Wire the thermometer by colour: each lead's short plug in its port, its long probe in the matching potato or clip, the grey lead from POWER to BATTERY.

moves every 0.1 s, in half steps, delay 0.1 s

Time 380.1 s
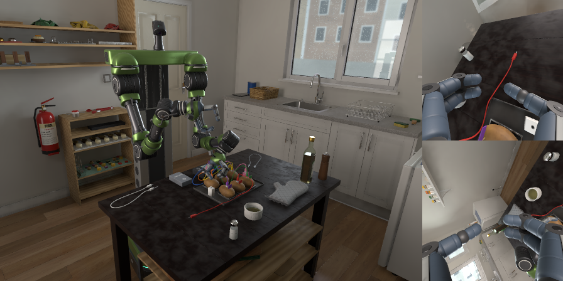C518 R504580542584552489449585513033t500474629i512524631m488525631e414630597 L505659571486561422423544547035t500526630i512475631m488475631e486643681

L432522425493546494500
L428528426495546495500
L425534427500546498500
L423546429504544501500
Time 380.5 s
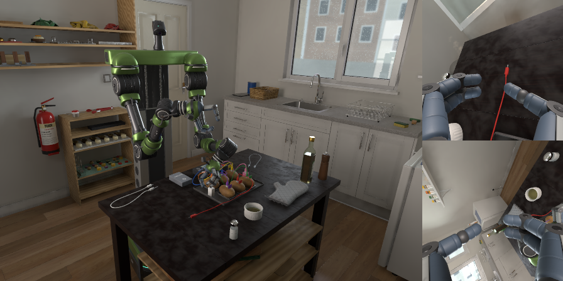C518 R504580542584552489449585513033t500474629i512524631m488525631e414630597 L492664557467559426441548565035t500526630i512475631m488475631e489639668

L425560438510540502500
L433572447515532505500
L452574464520520504500
L471566482522510504500
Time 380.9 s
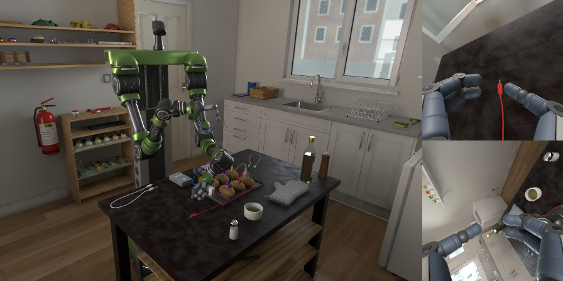C518 R504580542584552489449585513033t500474629i512524631m488525631e414630597 L479675546450562439456542579035t500526630i512475631m488475631e490630651

L487542495
L496518501508500502500
hold
hold
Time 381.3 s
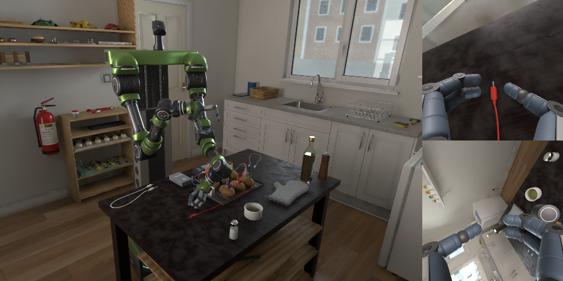C518 R504580542585552489449585513033t500474629i512524631m488525631e414630597 L477682544447566446458535584035t500526630i512475631m488475631e491624642

hold
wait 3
L501498504
hold
hold
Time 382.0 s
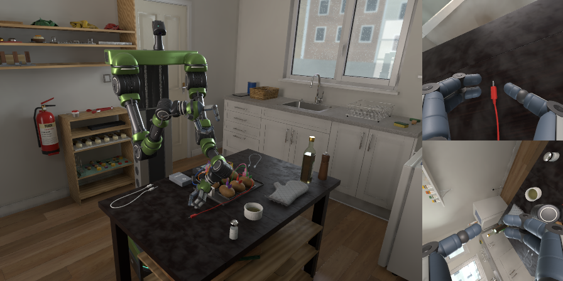C518 R504580542585552489449585513033t500474629i512524631m488525631e414630597 L477682545447566446458535584035t500526630i512475631m488475631e491624642

hold
L502512498t500496500i500504500m500505500
L507524495t500495500i500505500
L509534494t500495500i500505500m500505500
L509536494t500499500i500501500m500501500
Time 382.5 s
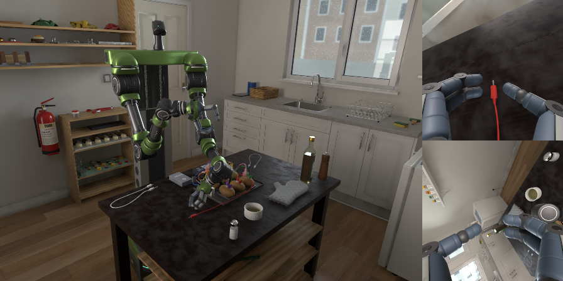C518 R504580542585552489449585513033t500474629i512524631m488525631e414630597 L478684544447566446458535584029t500524630i512477631m488478631e492623641

L507536495t500494497i500504498m500505498
L505534497t500498500i500503500m500502500
L502526500t500494497i500504498m500504498
L500518502t500499501i500502501m500502501
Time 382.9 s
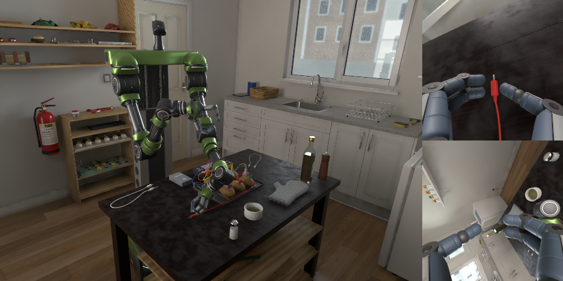C518 R504580542585552489449585513033t500474629i512524631m488525631e414630597 L479691543447566446458535584020t500519628i512481630m488482630e493618637

L499510504t500496501i500504501m500504501
L500506502m500504501
Lt500496501i500505500m500505500
L499502504t500496501i500505500m500505500
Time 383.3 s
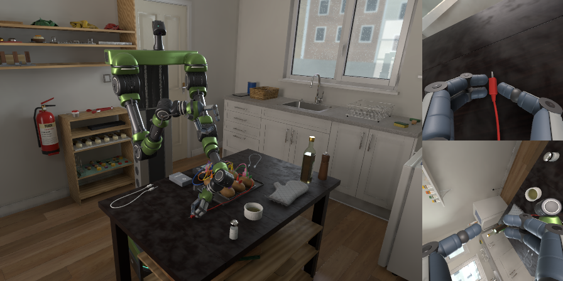C518 R504580542585552489449585513033t500474629i512524631m488525631e414630597 L479694543447566446458535584013t500515629i512485631m488486631e494616634

Lt500496501i500505500m500505500
Lt500501500i500505500m500503500
Lt500501500i500505500m500500499
Li500505500
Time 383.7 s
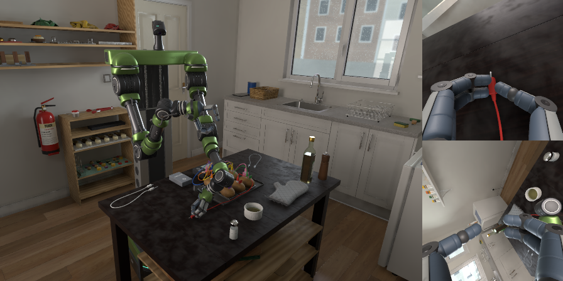C518 R504580542585552489449585513033t500474629i512524631m488525631e414630597 L479694542447566446458535584006t500512630i512490631m488489631e494615634

L499502506500500500500t500494497i500503498m500504498
Lt500487491i500508494m500511494
Lt500481485i500512490m500517490
Lt500482486i500512491m500519489
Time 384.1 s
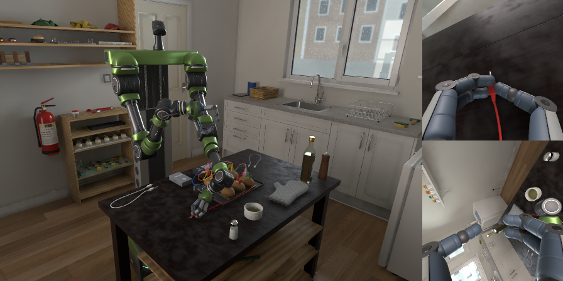C518 R504580542585552489449585513033t500474629i512524631m488525631e414630597 L479694542447566446458535584000t500508627i512497627m488488630e494616634

Lt500484488i500509494m500520488
Lt500485490i500507496m500521488
hold
hold
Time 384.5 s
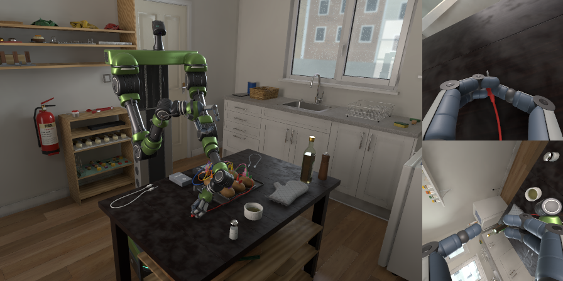C518 R504580542585552489449585513033t500474629i512524631m488525631e414630597 L479694542447566446458535584000t500507626i512501625m488488630e494616634

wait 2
L500490502i500507495m500522487
L500476502
L500458500t500486491i500506496m500521487
L500444502498500502500t500489494i500504498m500519489
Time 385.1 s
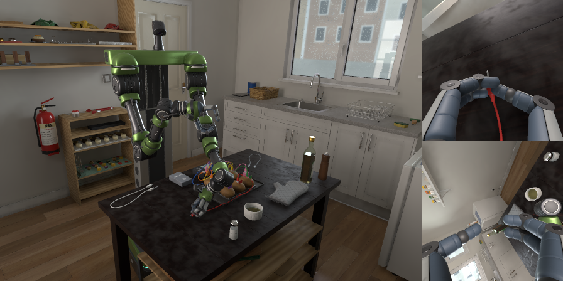C518 R504580542585552489449585513033t500474629i512524631m488525631e414630597 L480692542447566446458535584000t500507626i512501626m488488631e494617635

L501422504496496501500t500493497i500501499m500516491
L504404509494490501500t500496499i500499501m500514493
L511390515494480501500t500493497i500501499m500515491
L518386522494472501500t500490494i500503497m500517489
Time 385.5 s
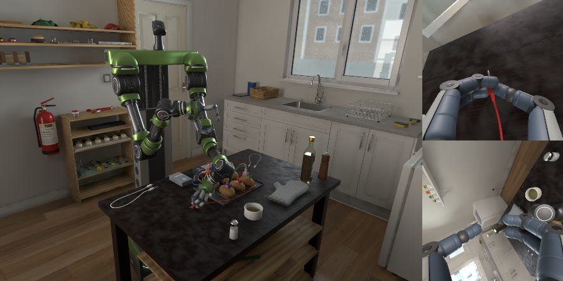C518 R504580542585552489449585513033t500474629i512524631m488525631e414630597 L480678543450565443455537581000t500508628i512500627m488488631e492623641

L525392528495464503500t500488492i500505496m500518488
L528398530497458504500t500486490i500507495m500520487
L530404533499456506500t500484488i500508494m500521485
L532408535500456508500i500508494m500522484
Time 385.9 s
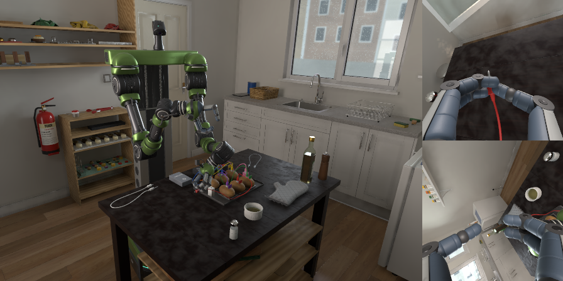C518 R504580542585552489449585513033t500474629i512524631m488525631e414630597 L485660547463563431438538568000t500507628i512501627m488488631e490632653

L531412537502456509500t500484489i500508494m500523484
L529414537506456509500
L527416536508456510500
L525416536508456512500
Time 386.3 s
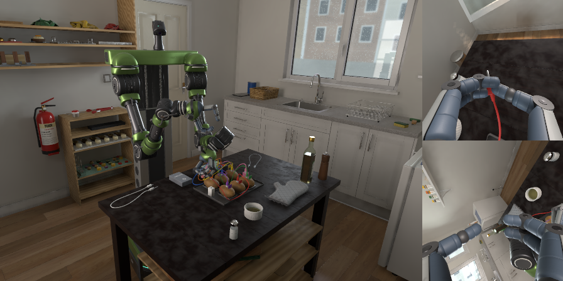C518 R504580542585552489449585513033t500474629i512524631m488525631e414630597 L491644553480563425420533550000t500507627i512502626m488488631e489636660

L524414533507456514500
L521412535507458516500
L521412535507458516500
L523410535507458518500t500485490m500524483
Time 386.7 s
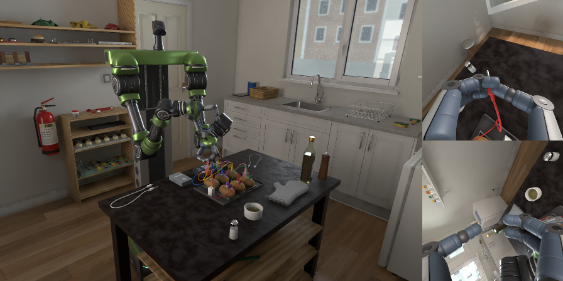C518 R504580542585552489449585513033t500474629i512524631m488525631e414630597 L495629558494566425407524528000t500507627i512502626m488488631e489637662

L523410537507460518500
L523410537506460520500
L522414539506460522500
L524418542505460524500
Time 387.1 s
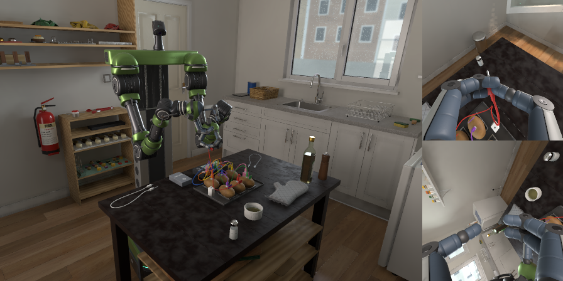C518 R504580542585552489449585513033t500474629i512524631m488525631e414630597 L500614565505569427401513505000t500507627i512502626m488488631e491636660

L526424544505462526500
L525430546505464526500
L525442548506466528500
L526454550508466528500
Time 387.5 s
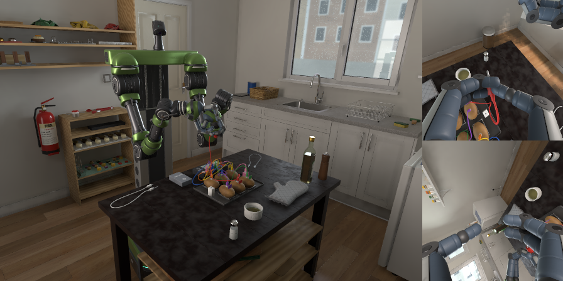C518 R504580542585552489449585513033t500474629i512524631m488525631e414630597 L504601572511572431402498482000t500507627i512502626m488488631e495633657

L528468555510468531500t500486492i500507495m500523483
L528478561512468531500t500490495i500504497m500521485
L527488567514470533500t500494498i500501499m500519487
L528494573514472533500t500497500i500499500m500516489
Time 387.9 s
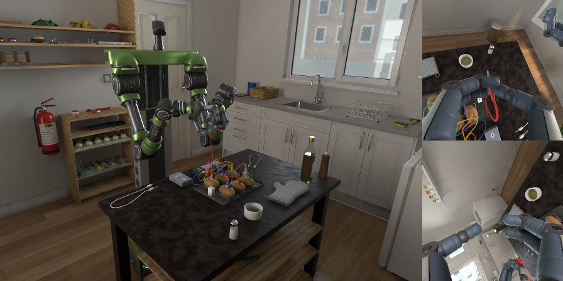C518 R504580542585552489449585513033t500474629i512524631m488525631e414630597 L509596582510578438409481463000t500507628i512502627m488488631e499632657

L526500581513476535500t500496500
L525502587513478537500
L523506595513480537500
L523506599514480540500t500491495i500503497m500518487
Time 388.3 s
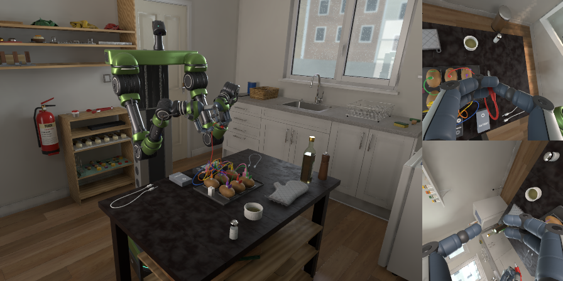C518 R504580542585552489449585513033t500474629i512524631m488525631e414630597 L514596596500584445422466448000t500509630i512500628m488488631e504633663

L521508598514484540500t500489494i500504497m500519486
L521508598516486540500t500487492i500506495m500521484
L519508598514488542500t500486491i500507495m500522483
L519510598514488542500t500484490i500508494m500523482
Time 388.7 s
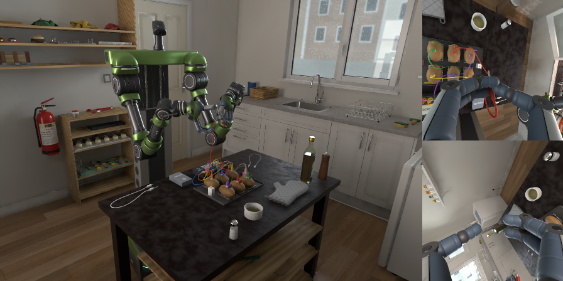C518 R504580542585552489449585513033t500474629i512524631m488525631e414630597 L517597613485586451437454437000t500508629i512501627m488488631e508635673

L516510599514486542500t500484489i500508494m500524481
L515510603512484541500i500509493m500525480
L515512605510482541500t500484489
L513518605508480538500
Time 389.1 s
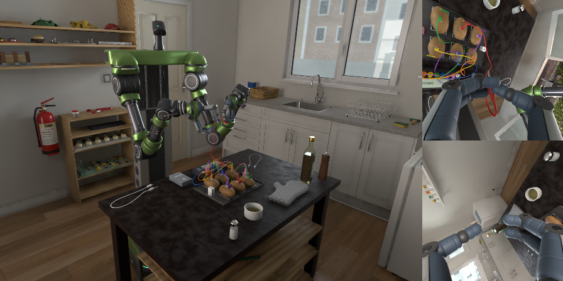C518 R504580542585552489449585513033t500474629i512524631m488525631e414630597 L520599631467583455457444429000t500507628i512502626m488488631e509638684

L514526599505476536500
L514536591503472533500
L511544576504468529500
L509550565506466528500
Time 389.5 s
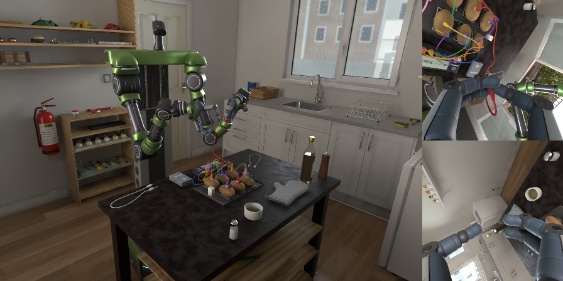C518 R504580542584552489449585513033t500474629i512524631m488525631e414630597 L522604648457575451481439423000t500507628i512503626m488488631e502642696

L507552555507464526500
L506554548509462524500
L503554544510462522500t500487493i500505496m500523482
L504554542512462523500t500488494
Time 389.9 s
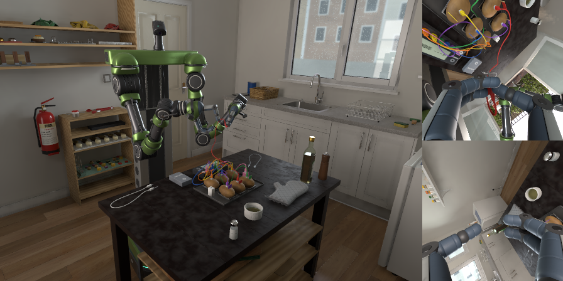C518 R504580542584552489449585513033t500474629i512524631m488525631e414630597 L524614658457570443512442419000t500507628i512503626m488488631e484646701

L502554539512462521500t500490496i500503498m500521484
L503556537514462521500t500492497i500502498m500520485
L501558537516462520500t500495498i500500499m500519486
L498562538516462520500t500494498m500518487
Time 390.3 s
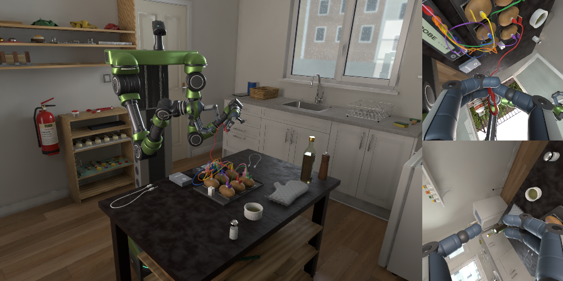C518 R504580542584552489449585513033t500474629i512524631m488525631e414630597 L525623664461569439535450421000t500508629i512502627m488488631e475646701

L498566540519464518500
L495572542523464517500t500491496i500503497m500520485
L495582546528468514500t500489494i500505496m500521484
L492594547530470512500t500487492i500506495m500523482
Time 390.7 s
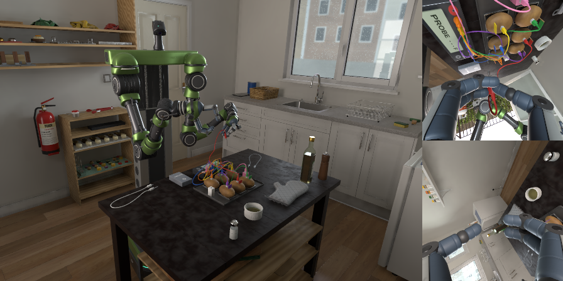C518 R504580542584552489449585513033t500474629i512524631m488525631e414630597 L525637672467573440560466427000t500508629i512501627m488488631e461645696

L493606545530480512500t500485491i500507494m500524481
L493616542526490512500t500483489i500509493m500525479
L496624530518506510500
L500626518511518508500m500526479
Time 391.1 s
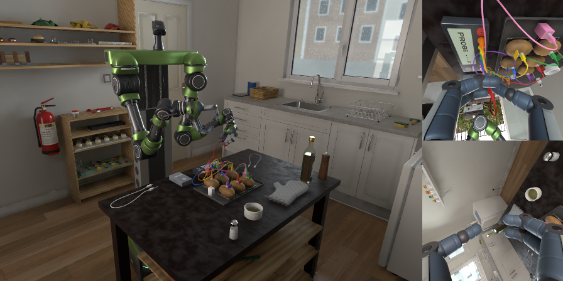C518 R504580542584552489449585513033t500474629i512524631m488525631e414630597 L524654679467578447568481429000t500507629i512502627m488488631e455644693

L501610506505524507500t500484490
L502588502501524504500
L500552500500518502500
hold
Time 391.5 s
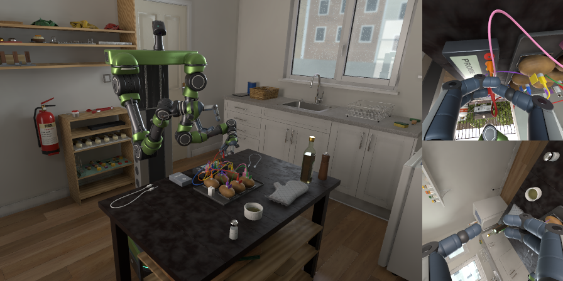C518 R504580542584552489449585513033t500474629i512524631m488525631e414630597 L524673680457578454558486420000t500507629i512503627m488488631e456644695

Lt500487493i500506495m500524481
Lt500491496i500503497m500522483
Lt500494499i500500499m500519486
L500500502t500495499m500518488
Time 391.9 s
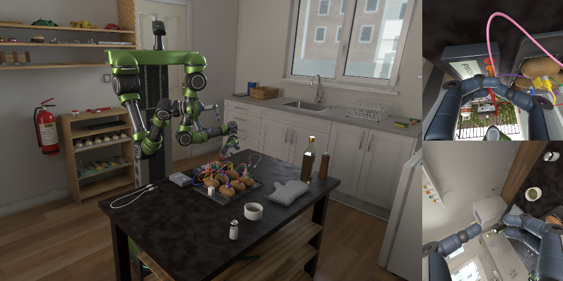C518 R504580542584552489449585513033t500474629i512524631m488525631e414630597 L524675680455578456556486419000t500508629i512502627m488488631e457644695

L501508504
L504516509
L508520512
L508520512
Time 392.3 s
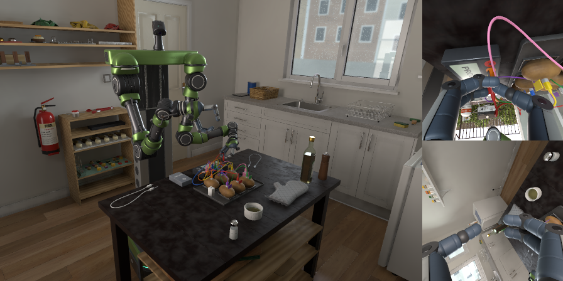C518 R504580542584552489449585513033t500474629i512524631m488525631e414630597 L524676681456578456556486419000t500508630i512502627m488488632e457644695

L505514507
hold
hold
hold
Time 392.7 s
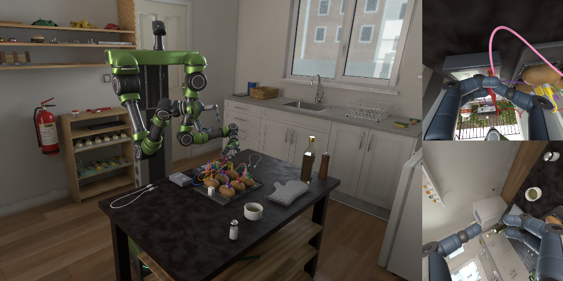C518 R504580542584552489449585513033t500474629i512524631m488525631e414630597 L525679682456578456556486419000t500508630i512502627m488488632e458644695

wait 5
L494500491496500501500
L491502484491500502500
L489506483491500502500
L492506490
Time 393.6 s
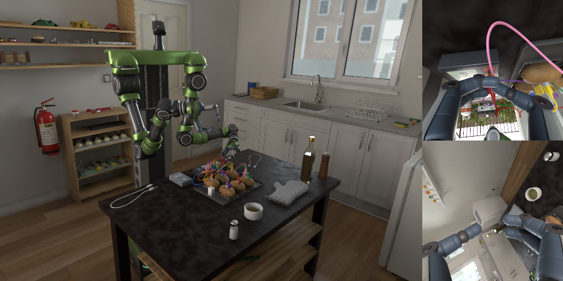C518 R504580542584552489449585513033t500474629i512524631m488525631e414630597 L524679680455576453556484419000t500508630i512502627m488488632e457644695

L493506494t500490493i500500499m500513494
L493506496
L494506499
L496504499
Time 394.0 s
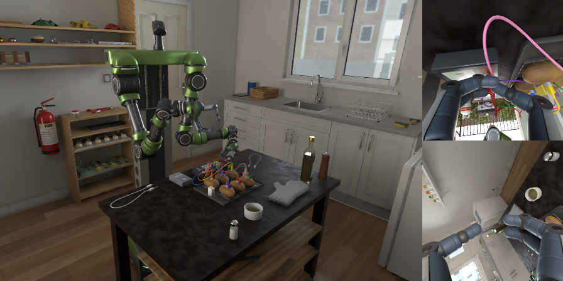C518 R504580542584552489449585513033t500474629i512524631m488525631e414630597 L523680679455575452556483419000t500507629i512501627m488488632e456644695

L498504502
L501506504
L503508507
L502508509i500502499m500514493
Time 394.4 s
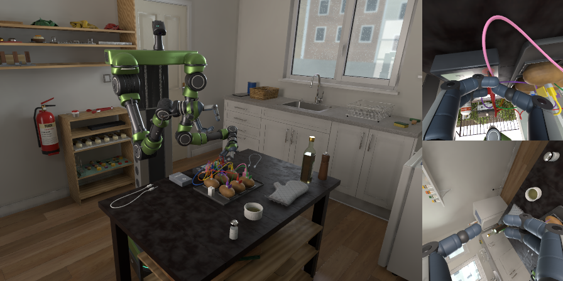C518 R504580542584552489449585513033t500474629i512524631m488525631e414630597 L523681679455575452556483419000t500507629i512501627m488487632e456644695

L500508508t500488492i500504498m500516492
Lt500487490i500505497m500518491
Lt500485488i500506496m500519490
Lt500483486i500507495m500520488
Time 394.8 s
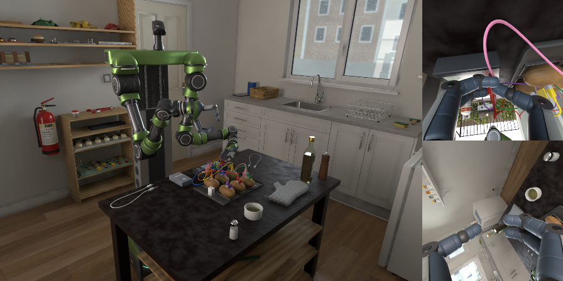C518 R504580542585552489449585513033t500474629i512524631m488525631e414630597 L524682679455575452556483419000t500507629i512501627m488488632e457644695

Lt500481485i500508494m500522487
hold
Lt500482485
hold
Lt500481484i500508494
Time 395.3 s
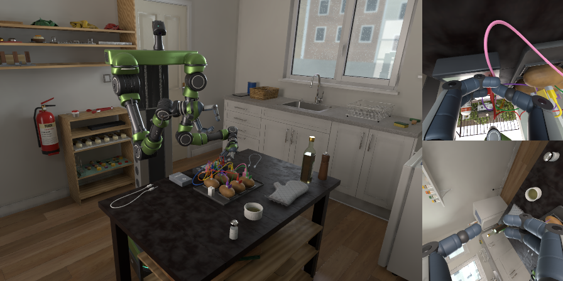C518 R504580542584552489449585513033t500474629i512524631m488525631e414630597 L524682679455575452556483419000t500507628i512502627m488488632e457644695

L500504502m500523486
L500510502t500480483
L498516502
L497522504i500508494
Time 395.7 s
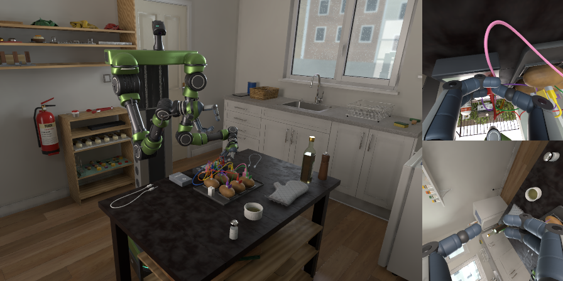C518 R504580542585552489449585513033t500474629i512524631m488525631e414630597 L524683679455575452556482419000t500507628i512503626m488487632e457644695

L497526504
L499526504
L498522502
hold
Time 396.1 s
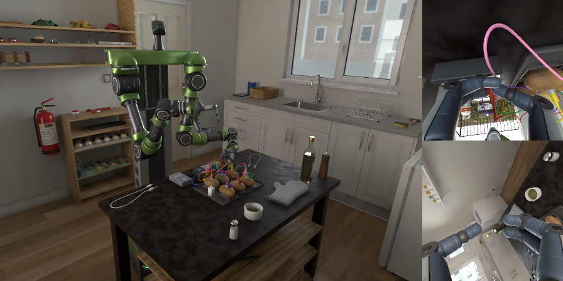C518 R504580542585552489449585513033t500474629i512524631m488525631e414630597 L524685680455575452556482419000t500507627i512504626m488487632e457644695

hold
hold
R498502500497500504500 L500508500
R491508494493500505500 L500502500t500481485i500507495m500521488
R486516489490500510500 L500500502500500498500t500488490i500500498m500517491
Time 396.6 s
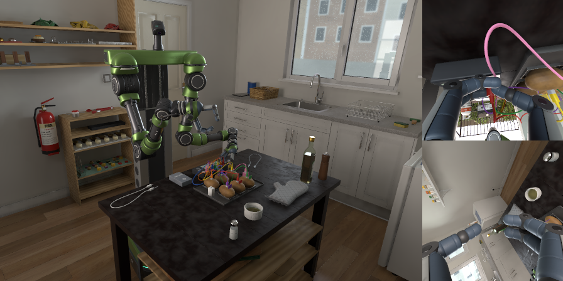C518 R504580542584553489449585512033t500474629i512524631m488525631e414630597 L524685680455575452556483419000t500507627i512504626m488487631e457644695

R481522484487500514500 L500498502t500497498i500493502m500509496
R474532476482498519500 L504490509501498494500t500513502i500478505m500494499
R468542469474498525500 L509478516504494493500t500521502i500474504m500487499
R463550462472498529500 L516462524505490487500t500523502m500485499
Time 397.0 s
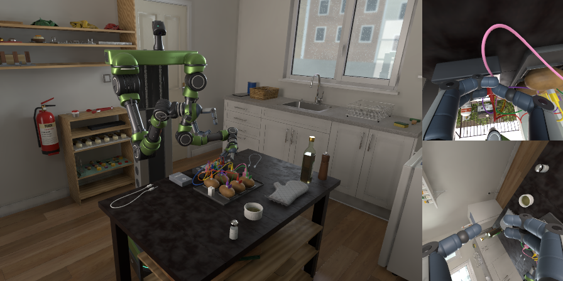C518 R501584539580558485443582506033t500474629i512524631m488525631e413630596 L524684680456576452556482419000t500509628i512497628m488486631e457644695

R459552459469500530500 L522448533508488483500t500512501i500488501m500490500
R458552459469500530500 L532430543509486475500t500502500m500497500
R458554459469498530500 L542414552512484470500m500501500
R459554459469498532500 L556404554514486464500
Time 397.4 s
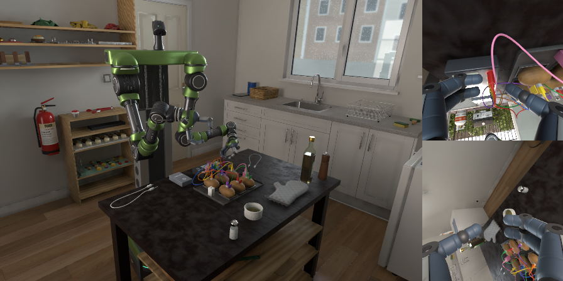C518 R494593531569567474429570492033t500474629i512524631m488525631e411630595 L528676685467582453560480423037t500528630i512476631m488473631e457644693

R459556459469498532500 L568404549516490462500
R459554461469500532500 L584408538514500464500
R459554461469500530500 L595416524513508466500
R459554461469500530500 L607424508510516469500
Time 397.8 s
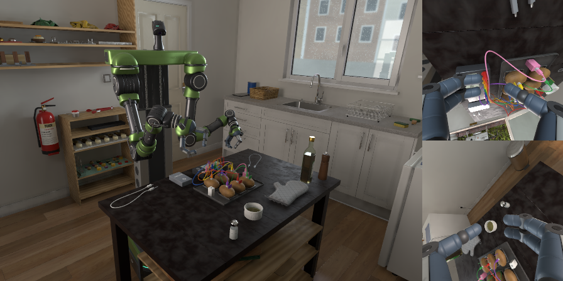C518 R487603523556573461418553479033t500474629i512524631m488525631e409631595 L540660694489591459560473424035t500527629i512475631m488475631e464645695

R461556459469498530500 L613432495507520475500
R461556459471498533500 L617438487504520478500
R461554459471498533500 L618440483504520482500
R459554461469500530500 L616440481503518484500
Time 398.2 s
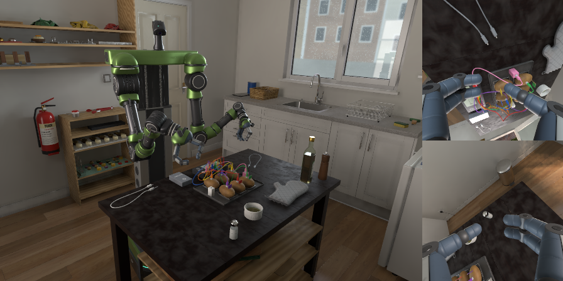C518 R480613516543574448410532470033t500474629i512524631m488525631e407633597 L560647694499594465546469417035t500527629i512475631m488475631e483646704

R461552461470500528500 L615436479503518486500
R466544466474500525500 L613434476502516488500
R473534474481500521500 L612430474502514490500
R483520484489500512500 L610428472502512492500
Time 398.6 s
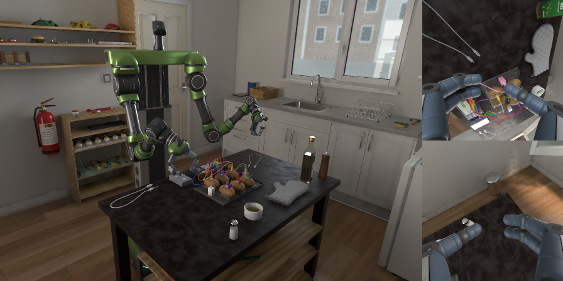C518 R473622508530570435406510466033t500474629i512524631m488525631e405635600 L581637691503594467534468412035t500527629i512475631m488475631e505641708

L608426471501512494500
L606426469501510494500
L605426467501508496500
L606430463498504500500
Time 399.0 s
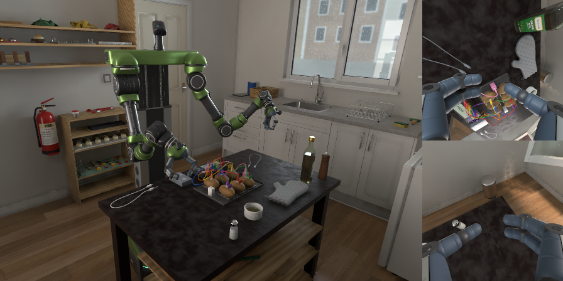C518 R471625506527568432406503466033t500474629i512524631m488525631e405635601 L601624686504595468526468409035t500527629i512475631m488475631e527630709

L604438460495502503500
L585470466494498507500
L558500475494496509500
L529514488496496507500
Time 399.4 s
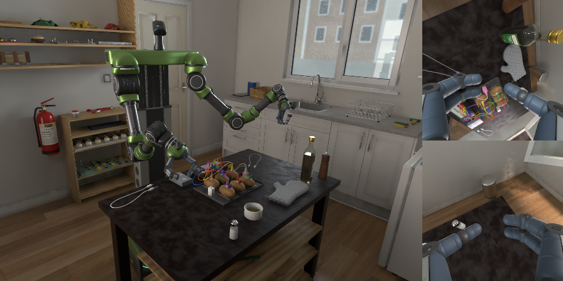C518 R471625506527568432406503466033t500474629i512524631m488525631e404635601 L619614679501594466525467409035t500527629i512475631m488475631e543616708

hold
hold
R496500501
hold
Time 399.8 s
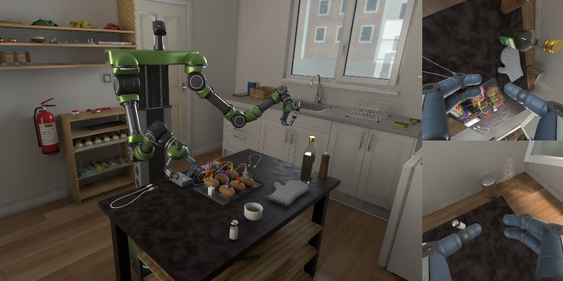C518 R471625506527568432406503466033t500474629i512524631m488525631e404635601 L623616678498593464528466410035t500527629i512475631m488475631e545614707

hold
hold
hold
L496496501
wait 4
R498492502 L498492500
R498484502e500484500 L498482500e500484498
R498470502e500470500 L498470500e500470498
